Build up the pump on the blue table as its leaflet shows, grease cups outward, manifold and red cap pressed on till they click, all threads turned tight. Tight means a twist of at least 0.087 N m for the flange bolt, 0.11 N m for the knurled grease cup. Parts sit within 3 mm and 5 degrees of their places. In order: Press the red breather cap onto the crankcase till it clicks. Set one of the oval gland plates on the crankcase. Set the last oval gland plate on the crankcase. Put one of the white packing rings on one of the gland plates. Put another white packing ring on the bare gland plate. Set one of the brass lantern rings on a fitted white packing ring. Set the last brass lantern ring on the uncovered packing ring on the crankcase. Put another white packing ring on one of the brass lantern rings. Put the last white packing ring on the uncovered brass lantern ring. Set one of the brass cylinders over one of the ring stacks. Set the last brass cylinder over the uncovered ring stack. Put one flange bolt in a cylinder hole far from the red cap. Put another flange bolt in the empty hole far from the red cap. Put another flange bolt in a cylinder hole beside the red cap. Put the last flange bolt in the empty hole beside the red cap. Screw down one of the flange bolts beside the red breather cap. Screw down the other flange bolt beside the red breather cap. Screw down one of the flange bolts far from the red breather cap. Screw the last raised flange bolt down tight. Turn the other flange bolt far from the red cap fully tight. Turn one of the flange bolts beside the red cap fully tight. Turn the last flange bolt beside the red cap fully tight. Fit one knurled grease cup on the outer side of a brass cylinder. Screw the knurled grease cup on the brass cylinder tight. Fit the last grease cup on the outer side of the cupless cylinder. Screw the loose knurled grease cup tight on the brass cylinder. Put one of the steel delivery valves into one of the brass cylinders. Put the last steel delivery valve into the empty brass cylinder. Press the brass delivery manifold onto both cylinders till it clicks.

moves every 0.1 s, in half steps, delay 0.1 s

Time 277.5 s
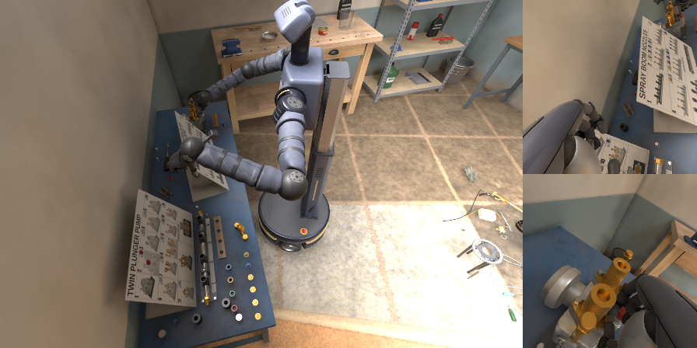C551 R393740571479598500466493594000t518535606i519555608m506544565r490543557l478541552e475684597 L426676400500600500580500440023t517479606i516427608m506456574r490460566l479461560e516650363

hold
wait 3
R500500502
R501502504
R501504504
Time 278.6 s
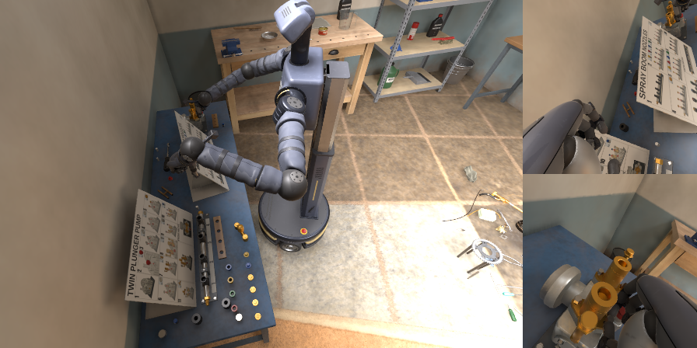C551 R393741571479598500466493594000t518535606i519555608m506544565r490543557l478541552e475684597 L426676400500600500580500440023t517479606i516427608m506456574r490460566l479461560e516650363

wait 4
Rt500502499i500498499
Rt499500500i500499500
Rt500498500i500502500
Rt500497500i500503500
Rt500496501i499504500
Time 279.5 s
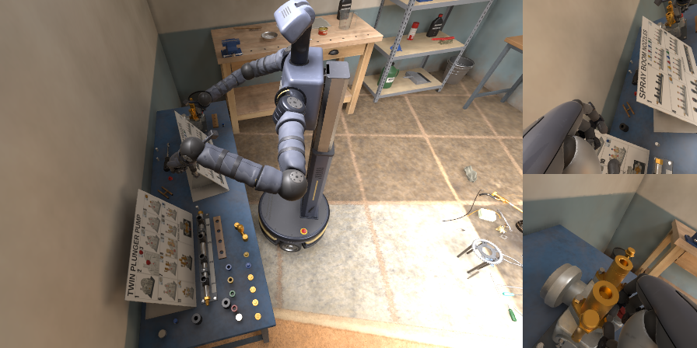C551 R393742571479598500466493594002t518533606i519557608m506544565r490543557l478541552e475684597 L426676400500600500580500440023t517479606i516427608m506456574r490460566l479461560e516650363

Rt500495501i499506500m500500502r500500502l500500502
R500500500t500498500m500499506r500498504l501498503
Rt500500499m500500506r500500504l501498503
R500494500m500500506r500498505l500499502
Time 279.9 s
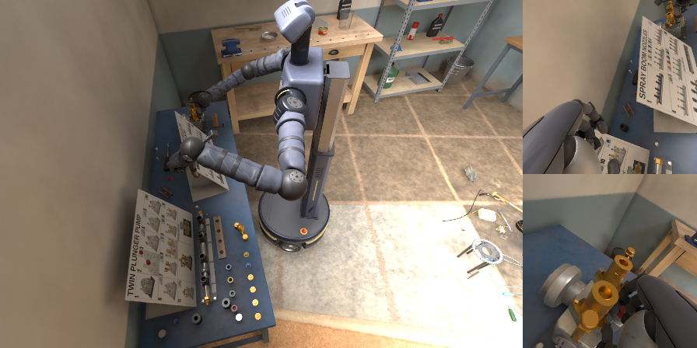C551 R393742572479598500466493594009t518529607i518563608m506543569r490542560l478540554e475684597 L426676400500600500580500440023t517479606i516427608m506456574r490460566l479461560e516650363

R500482500m500500502r500499505l500500502e497486507
R500480500m500500502
R500488500m500500502l500500502
hold
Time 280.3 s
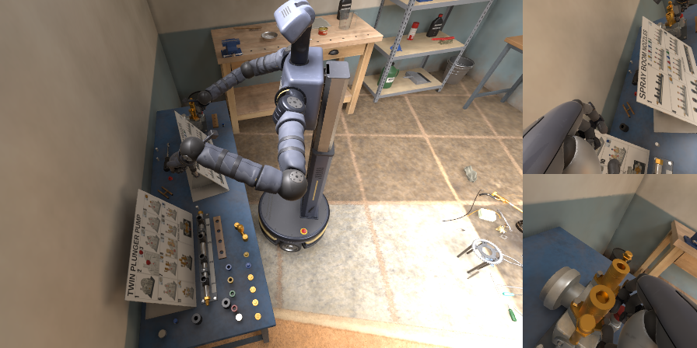C551 R393739571479598500466493594009t518530606i518563608m506543572r490540565l478539557e475683598 L426676400500600500580500440023t517479606i516427608m506456574r490460566l479461560e516650363

Rl500500502
hold
R500488502
R500468500l501500501
R500450500
